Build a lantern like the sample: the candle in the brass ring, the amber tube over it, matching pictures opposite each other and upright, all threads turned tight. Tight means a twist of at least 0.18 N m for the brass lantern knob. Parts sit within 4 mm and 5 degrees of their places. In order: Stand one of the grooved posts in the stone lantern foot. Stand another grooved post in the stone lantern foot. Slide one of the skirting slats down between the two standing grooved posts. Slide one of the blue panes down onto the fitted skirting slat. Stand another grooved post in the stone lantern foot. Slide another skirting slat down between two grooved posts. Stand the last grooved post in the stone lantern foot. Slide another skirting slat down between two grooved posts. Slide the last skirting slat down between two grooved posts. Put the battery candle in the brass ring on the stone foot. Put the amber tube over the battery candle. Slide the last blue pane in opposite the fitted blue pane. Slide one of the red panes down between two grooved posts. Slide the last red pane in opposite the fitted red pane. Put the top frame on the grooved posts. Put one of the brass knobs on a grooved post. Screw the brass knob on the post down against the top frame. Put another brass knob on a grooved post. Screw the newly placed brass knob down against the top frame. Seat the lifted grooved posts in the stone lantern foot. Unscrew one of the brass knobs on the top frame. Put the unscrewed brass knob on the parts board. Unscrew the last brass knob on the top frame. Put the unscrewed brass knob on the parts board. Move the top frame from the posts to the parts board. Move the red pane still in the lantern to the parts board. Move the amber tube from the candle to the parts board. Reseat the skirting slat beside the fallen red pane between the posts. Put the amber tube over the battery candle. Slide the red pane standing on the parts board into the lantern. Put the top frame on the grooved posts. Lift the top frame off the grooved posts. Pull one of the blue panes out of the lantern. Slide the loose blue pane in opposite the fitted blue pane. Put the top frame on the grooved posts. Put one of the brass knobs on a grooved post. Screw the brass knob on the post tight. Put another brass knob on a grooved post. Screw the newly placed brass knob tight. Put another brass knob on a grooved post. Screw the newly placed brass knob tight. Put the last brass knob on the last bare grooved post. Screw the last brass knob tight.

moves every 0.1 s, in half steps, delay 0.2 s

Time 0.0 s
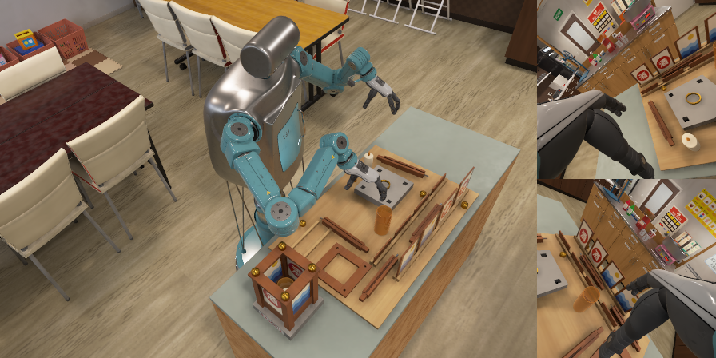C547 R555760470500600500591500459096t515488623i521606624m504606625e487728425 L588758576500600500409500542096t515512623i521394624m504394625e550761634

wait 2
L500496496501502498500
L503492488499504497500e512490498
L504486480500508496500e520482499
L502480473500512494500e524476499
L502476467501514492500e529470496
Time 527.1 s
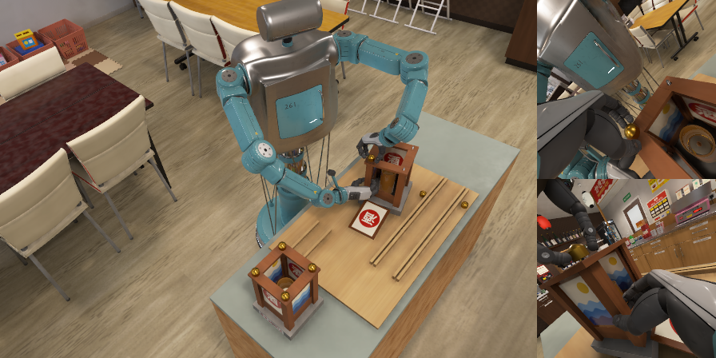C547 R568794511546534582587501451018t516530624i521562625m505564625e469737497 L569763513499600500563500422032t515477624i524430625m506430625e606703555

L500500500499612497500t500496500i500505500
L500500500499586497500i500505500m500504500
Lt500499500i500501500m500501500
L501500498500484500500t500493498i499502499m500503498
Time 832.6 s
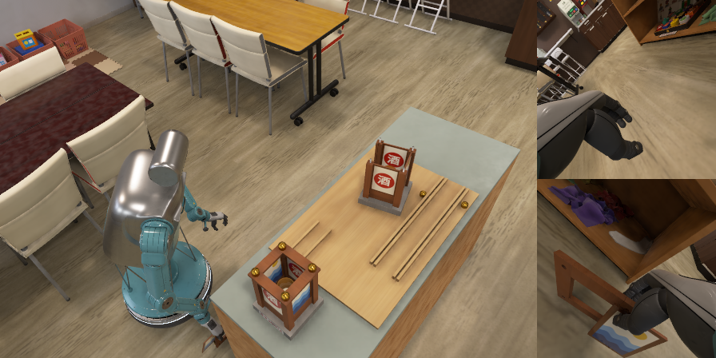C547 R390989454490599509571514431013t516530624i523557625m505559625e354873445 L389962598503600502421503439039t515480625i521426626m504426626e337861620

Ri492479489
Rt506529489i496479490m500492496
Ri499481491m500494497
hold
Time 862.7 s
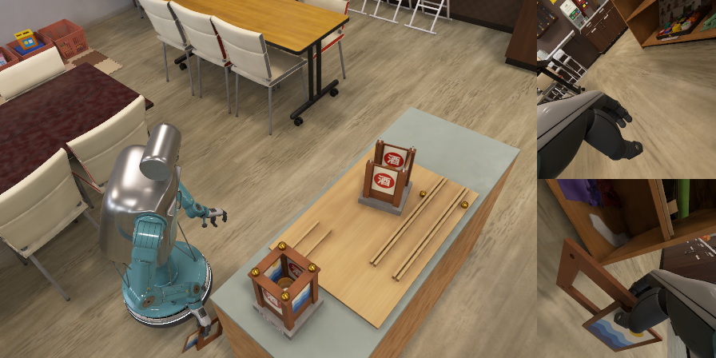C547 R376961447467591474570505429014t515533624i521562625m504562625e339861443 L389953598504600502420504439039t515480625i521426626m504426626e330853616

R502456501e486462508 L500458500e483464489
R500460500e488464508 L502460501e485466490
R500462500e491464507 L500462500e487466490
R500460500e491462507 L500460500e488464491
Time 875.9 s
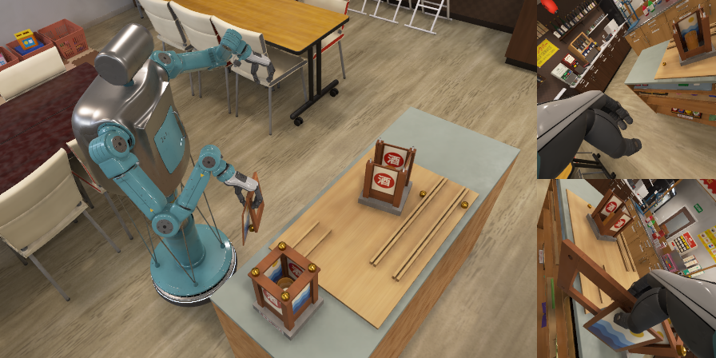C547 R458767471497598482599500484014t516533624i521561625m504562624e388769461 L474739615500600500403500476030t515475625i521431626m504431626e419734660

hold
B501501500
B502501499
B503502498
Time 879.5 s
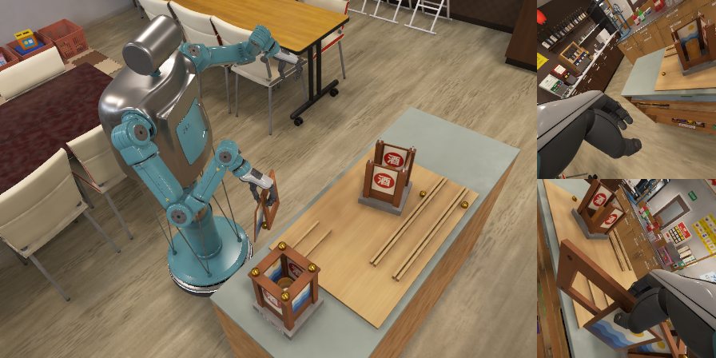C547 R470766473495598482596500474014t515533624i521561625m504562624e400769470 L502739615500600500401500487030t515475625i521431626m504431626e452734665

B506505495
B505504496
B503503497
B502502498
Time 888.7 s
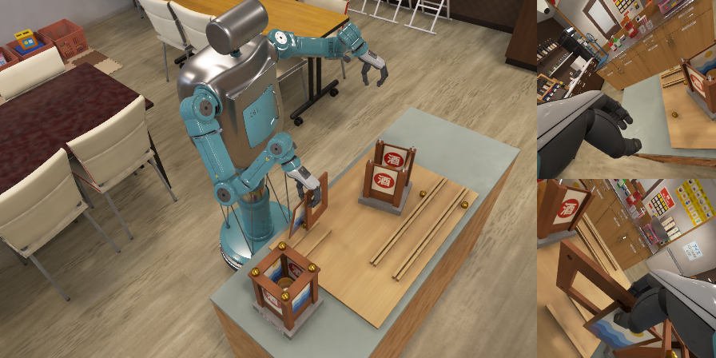C547 R508766470490598485583500444014t516533624i521561625m505562624e440769490 L584739593500600500402500520030t515475625i521431626m504431626e553734657

B513512489
B513512490
B512512490
B512511489
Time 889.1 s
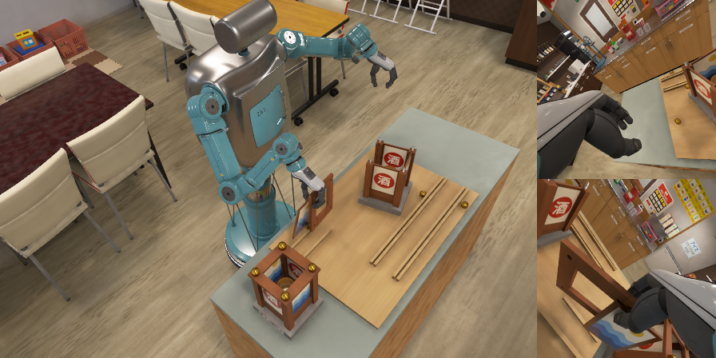C547 R511767468489598485581500441014t516533624i521561625m505562624e445769491 L592739589500600500403500523030t515475625i521431626m504431626e563734654

B512511489
B512511490
B512511490
B512511490
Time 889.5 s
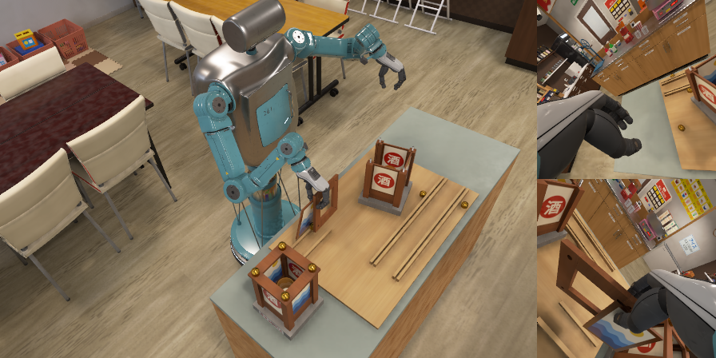C547 R515767467489598486579500438014t516533624i521561625m505562624e449769492 L599739586500600500404500526030t515475625i521431626m504431626e572734651

B511510490
B511510491
B510510491
B510509492
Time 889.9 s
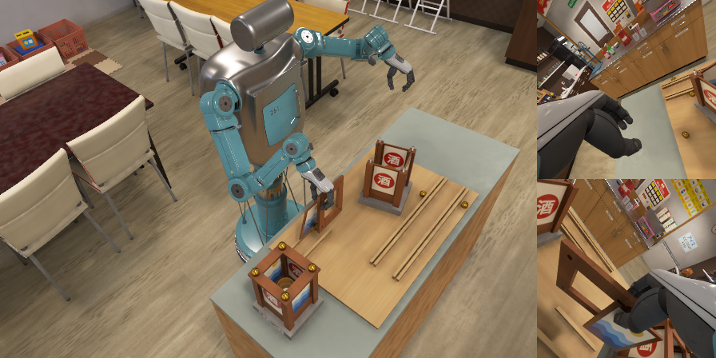C547 R518767466488598486577500436014t516533624i521561625m505562624e453769493 L606739582500600500404500529030t515475625i521431626m504431626e581734648

B509508492
B509508493
B508508493
B508507493
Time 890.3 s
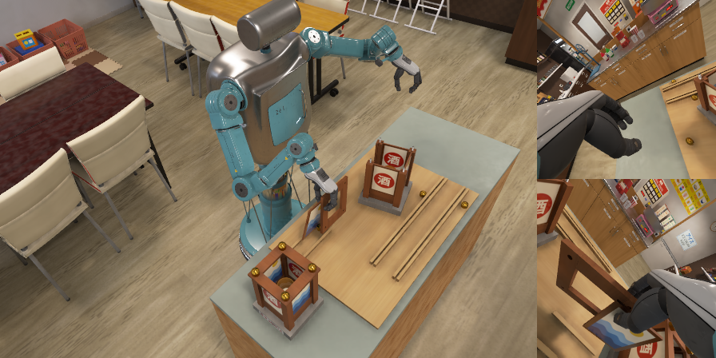C547 R521767465488598486575500434014t516533624i521561625m505562624e457769494 L612739578500600500405500532030t515475625i521431626m504431626e589734645

B507506494
B506506495
B506506495
B505505495
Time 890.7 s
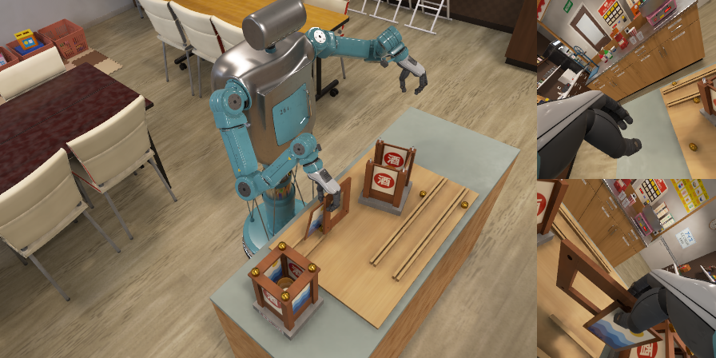C547 R523767464488598487574500433014t516533624i521561625m505562624e459769494 L616739576500600500406500534030t515475625i521431626m504431626e594734643

B504504496
B504503497
B503502498
B502502499
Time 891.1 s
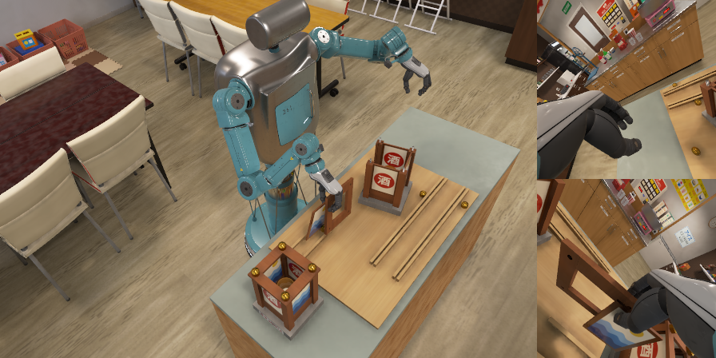C547 R524767464488598487573500432014t516533624i521561625m505562624e461769494 L619739574500600500406500535030t515475625i521431626m504431626e598734642

B501501499
hold
hold
hold
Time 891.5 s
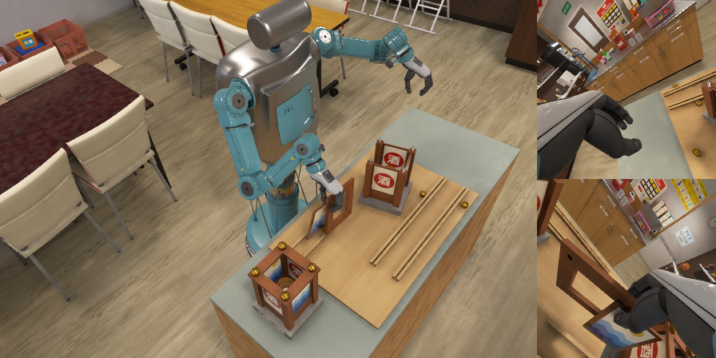C547 R525766464488598487573500431014t516533624i521561625m505562624e462769494 L620739574500600500406500535030t515475625i521431626m504431626e600734641

hold
R500500500
Rm500493498
hold
R506502496499500502500
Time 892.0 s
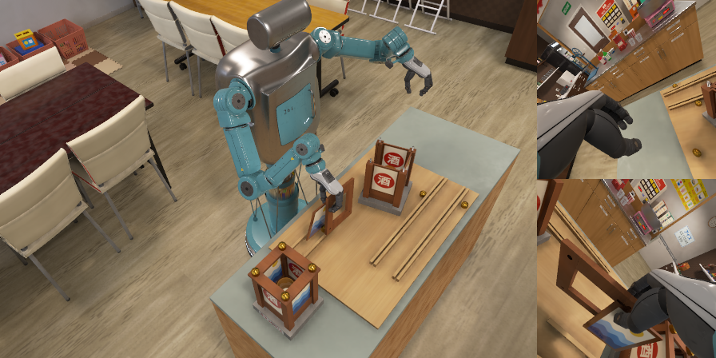C547 R525767464488598487573500431014t516533624i521561625m505562624e462769494 L620739573500600500406500535030t515475625i521431626m504431626e600734641

R528516479496502509500m500493497
R545530462496502516500
R548538459499502513500
R539540466502502505500
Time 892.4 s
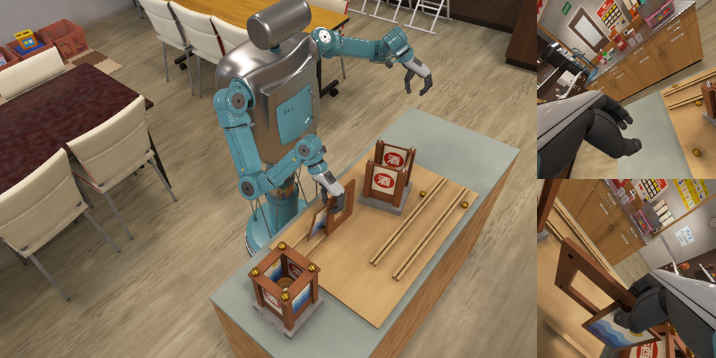C547 R527768462485598486572501431014t516533624i521561625m505562625e463768494 L620739574500600500406500535030t515475625i521431626m504431626e600734641

R525540475508502497500
R513540484513500490500
R506540490517500485500
R504540491517500483500
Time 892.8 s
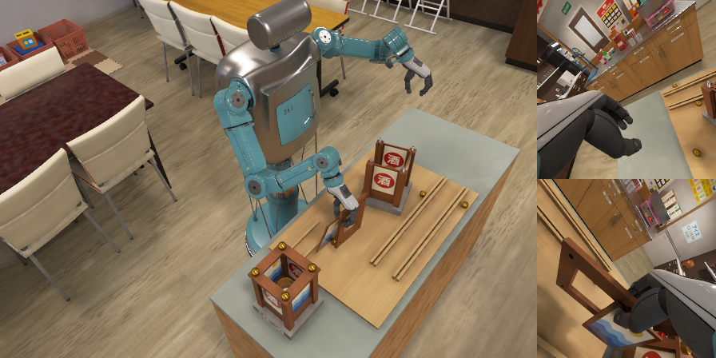C547 R535777454479597488571507430014t516533624i521561625m505562625e468766493 L620739573500600500406500535030t515475625i521431626m504431626e600734641

R503540493518500481500
R502536494515500482500
R501520496
hold
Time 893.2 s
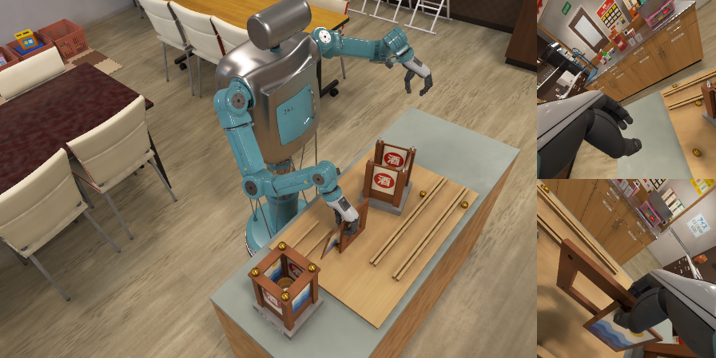C547 R537786453491600501572507431014t516533624i521561625m505562625e465768496 L620739573500600500406500535030t515475625i521431626m504431626e600734641

hold
hold
hold
hold
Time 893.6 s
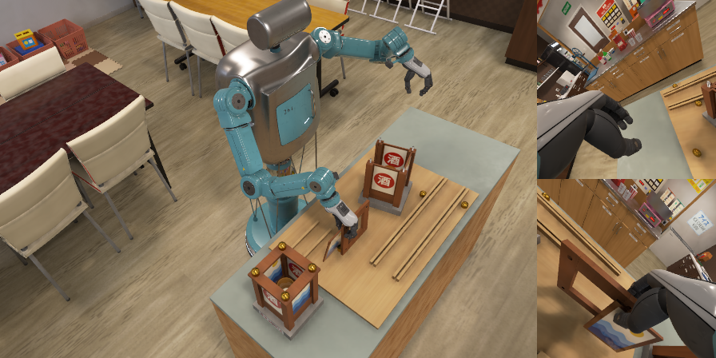C547 R537788452495600504572507431014t516533624i521561625m505562625e464769497 L620739573500600500406500535030t515475625i521431626m504431626e600734641

hold
hold
hold
hold
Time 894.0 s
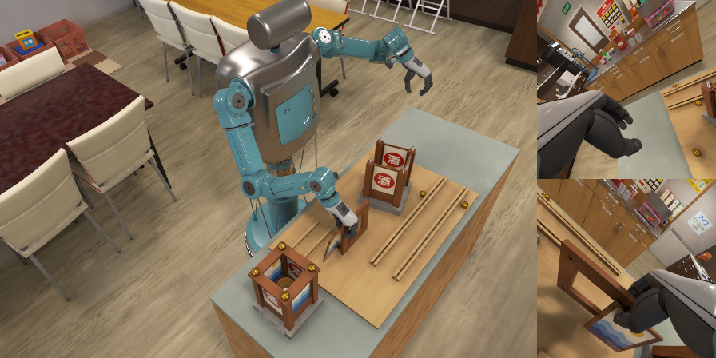C547 R537788452495600504572507431014t516533624i521561625m505562625e464769497 L620739573500600500406500535030t515475625i521431626m504431626e600734641

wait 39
Rt503523491
R500500500
R498508499504502500500
R498518499506502500500
R499520497508502501500
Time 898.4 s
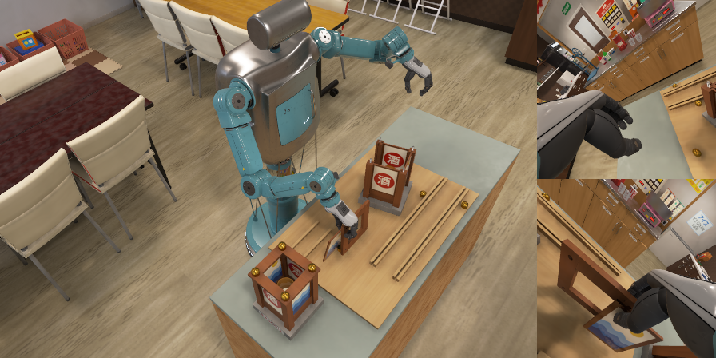C547 R537788452495600504572507431014t516533624i521561625m505562625e464769497 L620739573500600500406500535030t515475625i521431626m504431626e600734641

R501518498506502500500
R500512500504500500500
R500508500
R500506500
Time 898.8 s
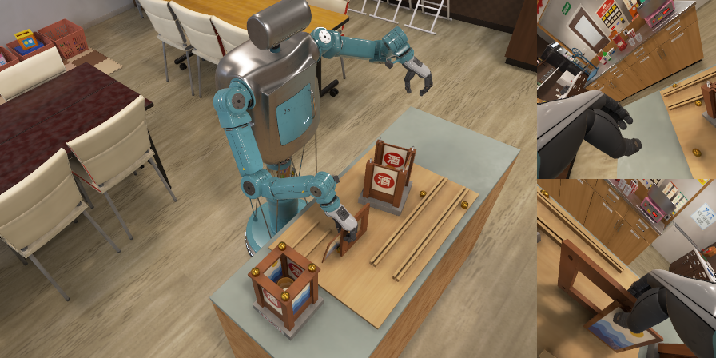C547 R537792452494599509571511430014t517533624i521561625m505562625e464770497 L620739573500600500406500535030t515475625i521431626m504431626e600734641

R500506500
hold
hold
hold
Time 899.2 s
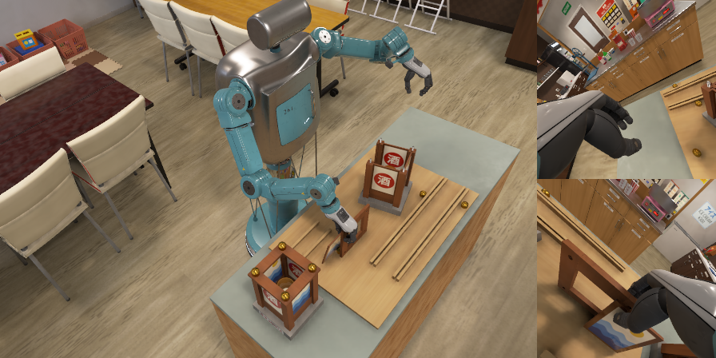C547 R537794452494599510571511431014t517533624i521561625m505562625e464770497 L620739573500600500406500535030t515475625i521431626m504431626e600734641

hold
hold
hold
hold
hold
hold
hold
hold
hold
Rt502523491
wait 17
Rt502520493i499485494
Rt501508498i499494498m500497499
Rt500499500i500501500m500501500
Rt500499500i500501500
Rt500499500i500502500m500502500
Rt500498500i500502500m500502500
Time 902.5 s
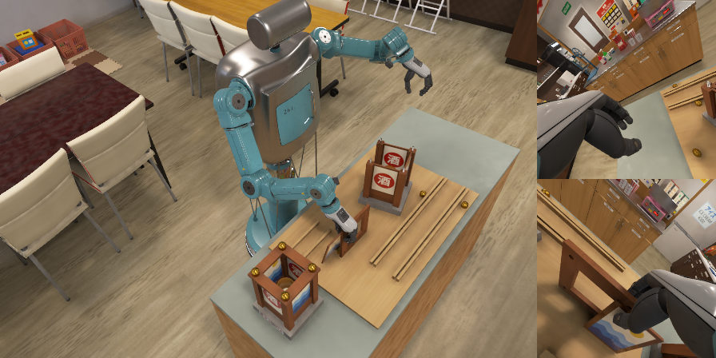C547 R537794452494599510571511431017t516531624i521563625m505563625e464770497 L620739573500600500406500535030t515475625i521431626m504431626e600734641

Rt500495500i500504500m500505500
Rt500493500i500506500m500506500
Rt499495500i500504500m499504500
Rt499498500
